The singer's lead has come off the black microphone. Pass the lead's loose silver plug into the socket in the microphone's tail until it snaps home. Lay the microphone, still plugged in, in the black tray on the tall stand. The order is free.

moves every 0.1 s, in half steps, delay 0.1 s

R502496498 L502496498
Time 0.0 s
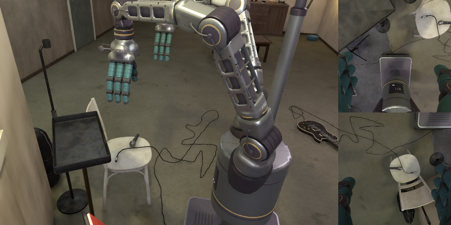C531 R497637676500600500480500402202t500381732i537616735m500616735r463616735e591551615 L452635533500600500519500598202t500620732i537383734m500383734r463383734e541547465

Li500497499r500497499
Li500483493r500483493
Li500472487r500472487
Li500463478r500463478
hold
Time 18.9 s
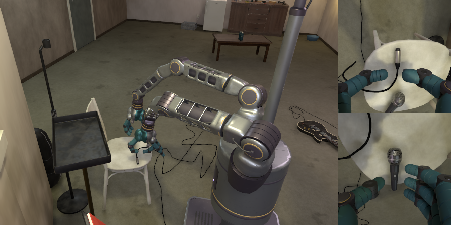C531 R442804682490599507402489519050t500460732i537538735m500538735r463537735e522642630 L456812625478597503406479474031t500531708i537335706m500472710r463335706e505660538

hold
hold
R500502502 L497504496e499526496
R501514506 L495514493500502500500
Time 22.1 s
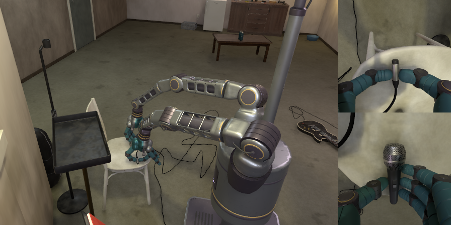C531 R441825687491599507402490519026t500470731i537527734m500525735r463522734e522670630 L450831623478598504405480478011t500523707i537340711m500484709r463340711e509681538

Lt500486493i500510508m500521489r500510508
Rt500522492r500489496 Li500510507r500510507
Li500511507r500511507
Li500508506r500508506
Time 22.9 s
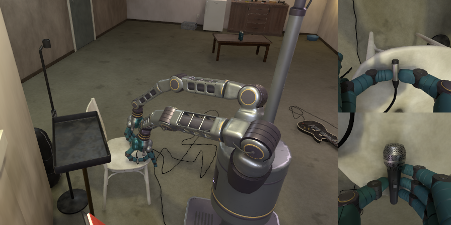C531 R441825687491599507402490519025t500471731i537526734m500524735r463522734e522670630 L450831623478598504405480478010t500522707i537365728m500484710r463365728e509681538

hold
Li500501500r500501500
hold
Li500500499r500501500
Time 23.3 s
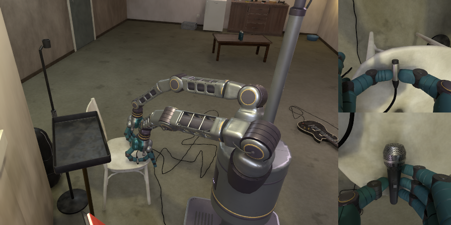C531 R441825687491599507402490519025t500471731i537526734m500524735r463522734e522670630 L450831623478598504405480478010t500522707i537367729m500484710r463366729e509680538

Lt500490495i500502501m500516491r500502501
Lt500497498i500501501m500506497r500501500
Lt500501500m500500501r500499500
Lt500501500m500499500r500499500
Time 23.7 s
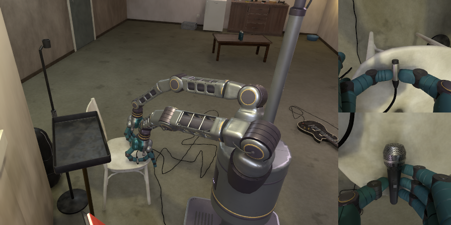C531 R441825687491599507402490519025t500471731i537526734m500524735r463522734e522670630 L450831623478598504405480478011t500523707i537367729m500483710r463367729e509681538

Lt500502500m500499500
Lt500502499m500498499
Lt500505500i500494496m500494499r500495497
Lt500505500i500483489m500493500r500484490
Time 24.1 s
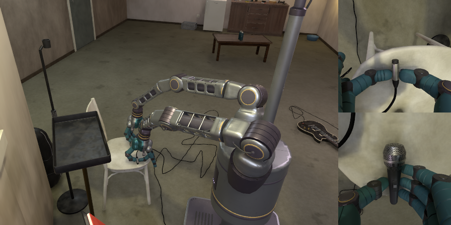C531 R441825687491599507402490519025t500471731i537526734m500524735r463522734e522670630 L450831623478598504405480478016t500526707i537367729m500481710r463365728e509680538

Lt500502501i500482488r500478484
Li500481487m500498501r500481486
Lt500499500i500485488r500488490
L502500498t500499500i500489491r500489490
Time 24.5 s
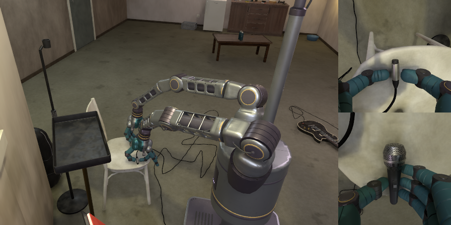C531 R441825687491599507402490519025t500471731i537526734m500524735r463522734e522670630 L450831623478598504405480478025t500529708i537348717m500475710r463348717e509681538

L500504500i500493494r500493494
hold
L500500498r500498498
hold
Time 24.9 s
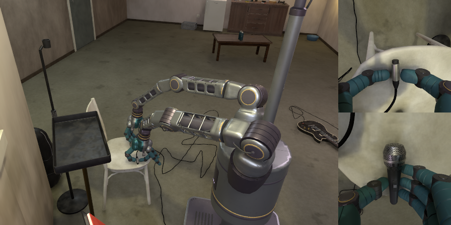C531 R441825687491599507402490519025t500471731i537526734m500524735r463522734e522670630 L450832623479598504405480478023t500528708i537336707m500476709r463336707e510682538

Lt500497500m500501501
Lt500495500m500503501
Lt500495500
Lt500496500m500503501
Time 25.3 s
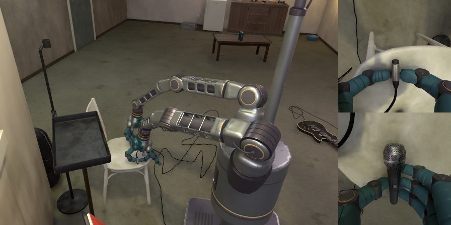C531 R441825687491599507402490519025t500471731i537526734m500524735r463522734e522670630 L450832623479598504405480478018t500525708i537336707m500479709r463341711e510682538

Lt500501500m500499501
Lt500497498i500502502m500506498r500497497
Lt500492495i500507506m500514493r500502501
Lt500487492i500512510m500520489r500507505
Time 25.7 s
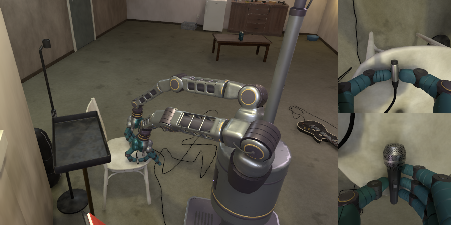C531 R441825687491599507402490519025t500471731i537526734m500524735r463522734e522670630 L450832623479598504405480478014t500523707i537337708m500481709r463342712e510682538

Li500511509r500508506
Lt500487493i500510508m500519490r500506504
Lt500487494i500510507r500502501
Li500509506r500501500
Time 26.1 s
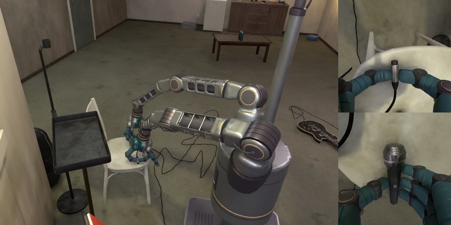C531 R441825687491599507402490519025t500471731i537526734m500524735r463522734e522670630 L450832623479598504405480478011t500522706i537349718m500482708r463357723e510682538

hold
Li500507504m500520490
Li500508504r500498499
hold
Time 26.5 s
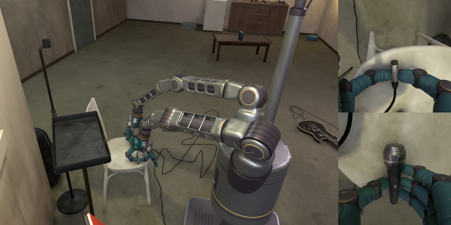C531 R441825687491599507402490519025t500471731i537526734m500524735r463522734e522670630 L450832623479598504404480478011t500521707i537360725m500482709r463360726e509682538

R504492497e499514494 L497492496i500507504e511514504
R504482497e499506494 L502482498i500508504m500520489e511502504
R502468498e501492496 L502468498e509488505
R500450500e502480498 L502454500e507474505
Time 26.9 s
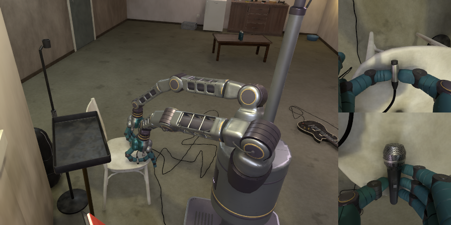C531 R441825687491599507402490519025t500471731i537526735m500524735r463522734e522669630 L450831623479598504405480478011t500521707i537368729m500482709r463358724e509681538

R502438498e502464500 L502444498i500504501e504464501
R502436498e502462500 L502440498t500487494m500520490e504462501
R504438497e502466500 L502442498t500486493m500521489e506464501
R504444497e502472500 L504446497e507468503
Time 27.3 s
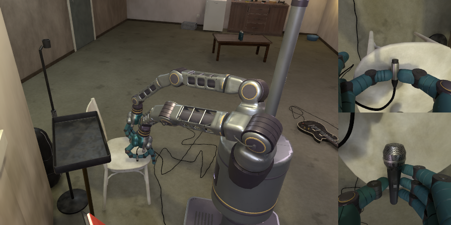C531 R441815687491599508402489519025t500471731i537526735m500524735r463522734e522658630 L450822623478597504405479478010t500521707i537375732m500483709r463358724e509671537

R504450499e502478500 L504452497e509472503
R502450500m500487495e502480498 L502452498m500523486e509472503
R502452498e502482498 L504454497e509476503
R501452496e502480498 L502454498e509476503
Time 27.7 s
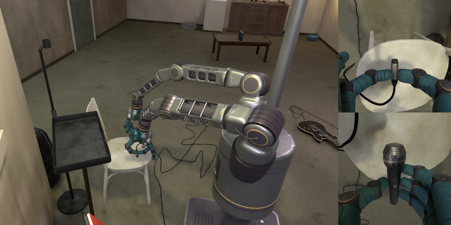C531 R441806687491599507402490519025t500471731i537526735m500524735r463522734e522649630 L450812623478598504405479478009t500520708i537376732m500482710r463358724e509662537

R504450497e502480500 L504452497e509474503
R504448497e504476499 L502452498e509472503
R502446498e504476499 L502450498e509470503
R502448498e502476498 L502450498e507470503
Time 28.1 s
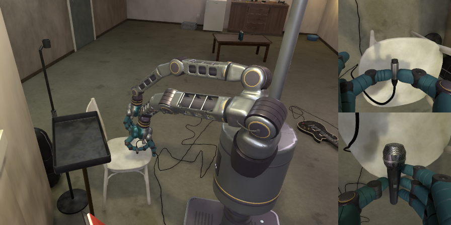C531 R441796687491599507402490519025t500471731i537526735m500524735r463522734e522638630 L450803623478597504405479478009t500520708i537375732m500482710r463358724e509651537

R502454498e502482498 L504454497e507474503
R504456497e504486497 L504456497e509478503
R503450495e504480499 L503452495e509474503
R502446498e504476497 L502448498e509470503
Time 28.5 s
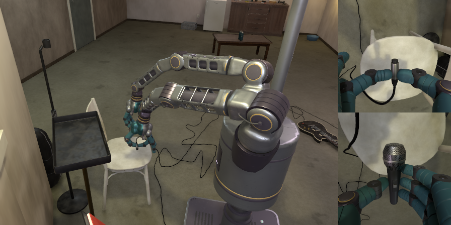C531 R441788687491599507402490519025t500471731i537526735m500524735r463522734e522630630 L450795623478598504405479478009t500520708i537375732m500482710r463358724e509643537

R502452498e504482497 L502454498e511478504
R504466497e503500495 L504468497e515492504
R504482497
L502490498
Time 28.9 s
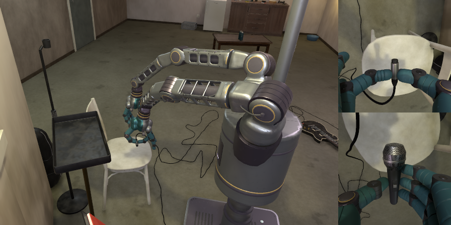C531 R441781687491599507402490519025t500471731i537526735m500524735r463522734e522625629 L450787623478598503405480478010t500520708i537375732m500482711r463358724e510637538

R503494495
hold
hold
hold
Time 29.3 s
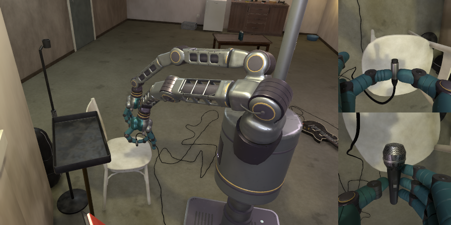C531 R441781687491599507402490519025t500471731i537526735m500524735r463522734e522625629 L450787623478598504405479478010t500520708i537375732m500482711r463358724e510637538

hold
hold
hold
hold
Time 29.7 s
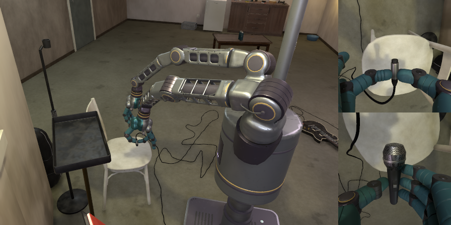C531 R441781687491599507402490519025t500471731i537526735m500524735r463522734e522624629 L450787623478598504405479478010t500520708i537375732m500482711r463358724e510637538

R501476492498500500500
R500456486494498501500 L501492496t500487493m500524484
R496418476490498500500 L499482494499502504500
R497392468488498498500 L495468491497504507500
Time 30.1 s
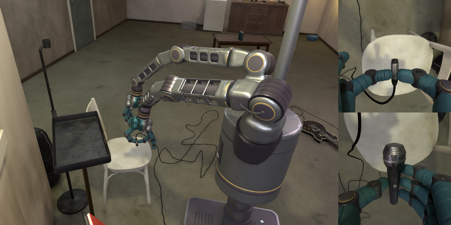C531 R441778686491599506402490519025t500471731i537526735m500524735r463522734e522621630 L450787623478598503405479478010t500520708i537375732m500482711r463358724e509637538

R492370463486498498500 L490446485494508511500
R494366460483498496500 L485428478488512516500
R494366460481498495500 L480416477485514520500
R494368458481496495500 L480412477483516521500
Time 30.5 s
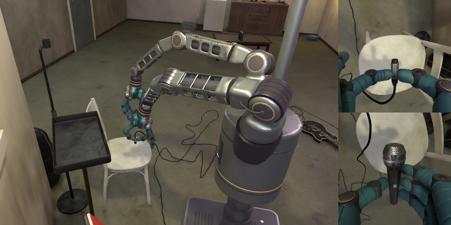C531 R439756680490600498402491519025t500471731i537526735m500524735r463522734e523600633 L447779621471596501406471484009t500520708i537375732m500482711r463358724e507626539

R494368460481496495500 L478412475483514521500
R493366456481496495500 L476410475483514521500
R494364458481498495500 L476412473483514521500e515444516
R494366458481498497500 L476412473483514521500e517448518
